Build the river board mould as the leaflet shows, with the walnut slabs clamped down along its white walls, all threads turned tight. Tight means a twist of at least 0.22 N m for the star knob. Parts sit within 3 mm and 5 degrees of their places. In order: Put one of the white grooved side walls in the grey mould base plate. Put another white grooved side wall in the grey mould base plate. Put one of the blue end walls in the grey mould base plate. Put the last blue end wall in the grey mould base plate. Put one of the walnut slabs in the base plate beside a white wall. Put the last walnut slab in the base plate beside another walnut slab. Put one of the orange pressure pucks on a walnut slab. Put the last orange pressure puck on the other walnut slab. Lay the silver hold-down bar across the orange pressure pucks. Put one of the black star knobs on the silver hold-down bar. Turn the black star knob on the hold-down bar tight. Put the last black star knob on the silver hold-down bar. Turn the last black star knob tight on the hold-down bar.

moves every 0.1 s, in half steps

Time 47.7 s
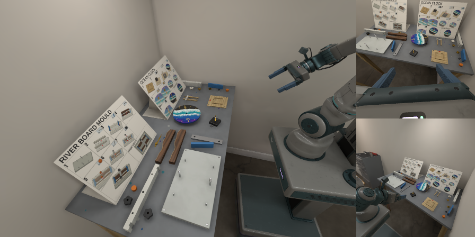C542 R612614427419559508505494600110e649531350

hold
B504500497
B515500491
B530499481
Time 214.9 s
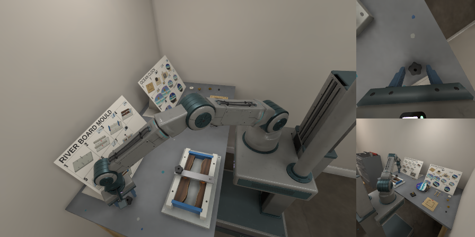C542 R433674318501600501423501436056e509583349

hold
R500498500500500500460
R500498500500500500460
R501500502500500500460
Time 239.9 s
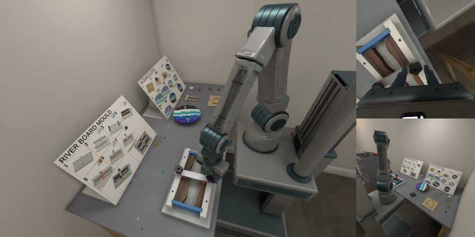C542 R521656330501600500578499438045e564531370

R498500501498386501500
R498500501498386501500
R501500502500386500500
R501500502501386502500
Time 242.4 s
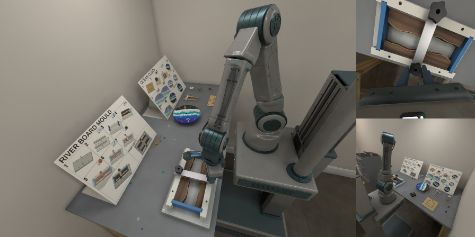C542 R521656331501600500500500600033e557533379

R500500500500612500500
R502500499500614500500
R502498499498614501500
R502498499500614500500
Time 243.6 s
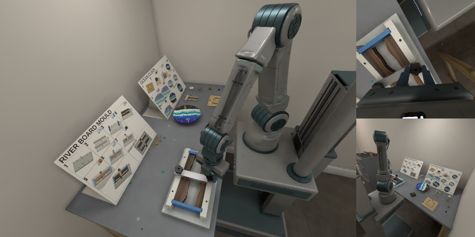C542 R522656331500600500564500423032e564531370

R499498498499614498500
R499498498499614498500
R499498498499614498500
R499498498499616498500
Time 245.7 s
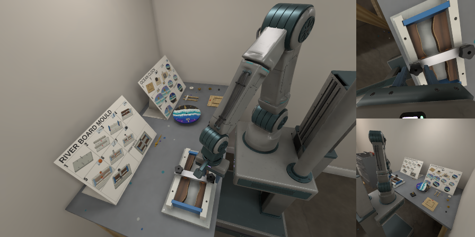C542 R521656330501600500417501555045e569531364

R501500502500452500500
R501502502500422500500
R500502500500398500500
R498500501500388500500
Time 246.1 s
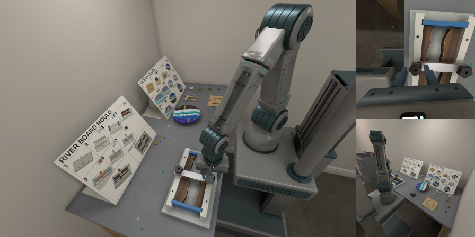C542 R522656330501600500400501508045e568531365

R500498500498386501500
R500500500498386501500
R500500500500386500500
R500500500500384500500
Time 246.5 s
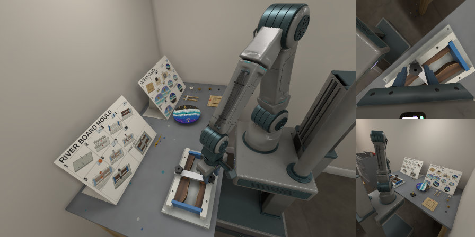C542 R521656330501600500426500433045e567531367

R500500500500384500500
R501500502500386500500
R501500502501386502500
R500500500500386500500
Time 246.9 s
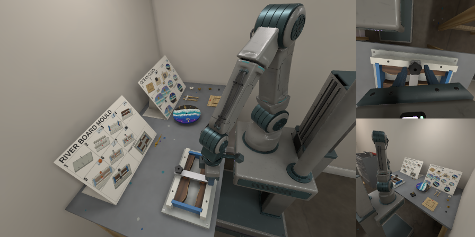C542 R521656330501600500498500400045e566531368

R500500500500386500500
R498500501500386500500
R500500503498384501500
R501500502500386500500
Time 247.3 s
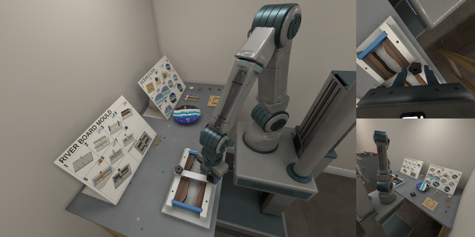C542 R521656331501600500571499430045e564532370

R500500500500386500500
R499500498500386500500
R500500500500386500500
R501500502501386502500
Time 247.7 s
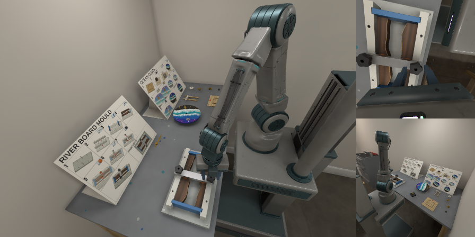C542 R521656330501600500600499503045e562532373

R500498500498384501500
R500500500498384501500
R498500501500386500500
R500500500500386500500
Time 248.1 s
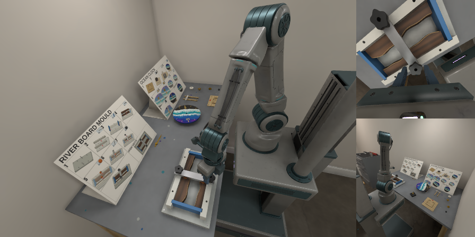C542 R522656331501600500566500575045e560532375

R500500500500386500500
R501500502500386500500
R501500502500390500500
R498500501500408500500
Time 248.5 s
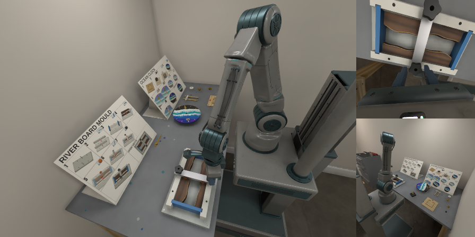C542 R522656330501600500491500600045e557533380

R498500501500432500500
R500500500500464500500
hold
R500500500500498500500
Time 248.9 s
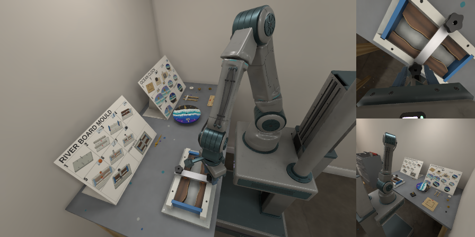C542 R521656331501600500461500592045e555534382

R500500500500500500480
hold
hold
hold
R500500500500504500500
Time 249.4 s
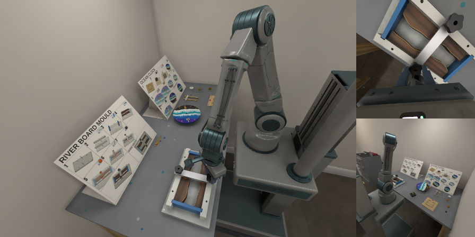C542 R521656330501600500460500592034e555534382

R500500500500522500500
R500500500500544500500
R500500500500574500500
R500500500500596500500
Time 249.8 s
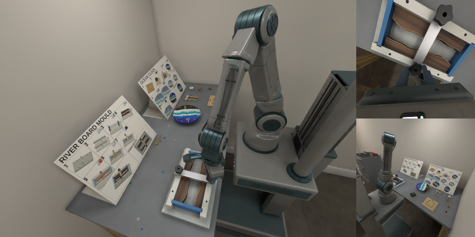C542 R521656331501600500489500599034e556534380

R502500499500606500500
R502500499500606500500
R502498499500608500500
R502498499500608500500
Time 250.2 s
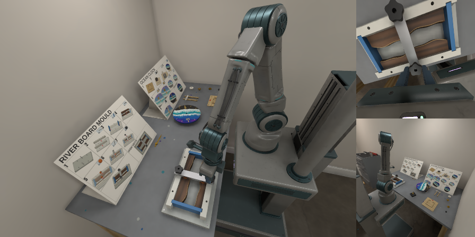C542 R521656331501600500560500580034e560532376

R500498497500608500500
R500498497500608500500
R500498497500608500500
R500498497500604500500
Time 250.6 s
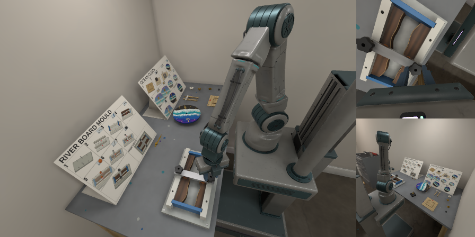C542 R522657331501600500599499516034e562532373

R500498497500588500500
R500498497500568500500
R498498497498558501500
R498498497498556501500
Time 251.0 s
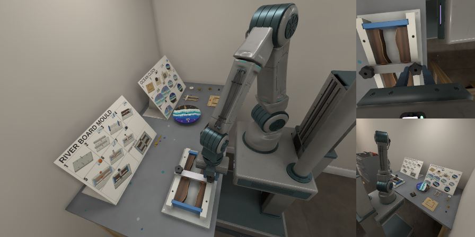C542 R522657331501600501593500463034e563532371

R498498497498556501500
R499498498500556500500
R499498498500556500500
R500498500500556500500
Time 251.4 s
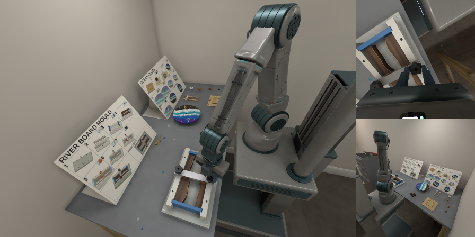C542 R521657331501600500572500430032e564532370

R502498499500556500490
R502498499500556500500
R502498499498556501500
R502498499500556500500
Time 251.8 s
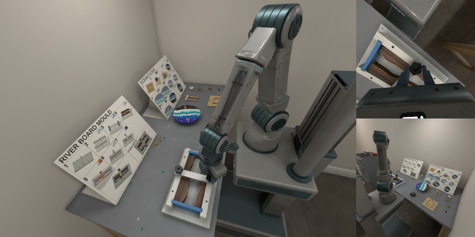C542 R521657331501600500539500408032e565531369

R502498499500558500500
R502498499500558500500
R502498499499556498500
R502498499499556498500
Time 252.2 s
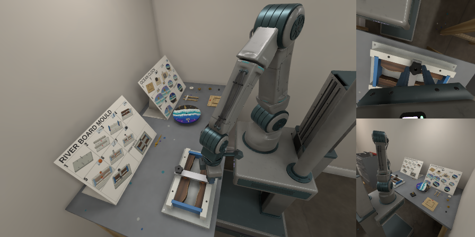C542 R521657331501600500500500400032e565531368

R502498499500556500500
R502498499500556500500
R502498499500556500500
R500498497500558500500
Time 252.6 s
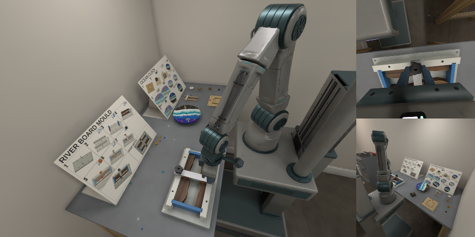C542 R521657331501600500462501408032e566531368

R500498497500558500500
R500498497499558498500
R500498497499556498500
R500498497500556500500
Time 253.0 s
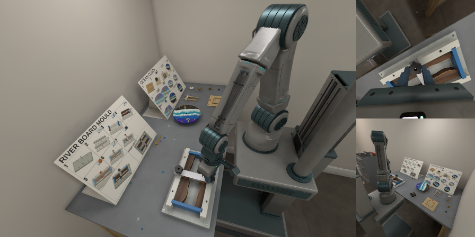C542 R521657331501600500428501430032e567531367

R500498497500558500500
R500498497500556500500
R500498497498542501500
R500498497498528501500
